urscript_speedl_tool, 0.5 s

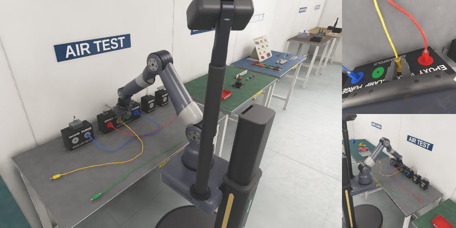R -292 737 1172, -24 95 20, -66 -1 -75, 14. Base. Camera 800, 1 50 86, 100 -3 0

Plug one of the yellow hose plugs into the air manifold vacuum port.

speedl(in_tool([0.000, 0.000, 0.000, 0.00, 0.00, 0.02]), a=5)
rq_move(180)
set_base([-0.001, 0.000, 0.000])
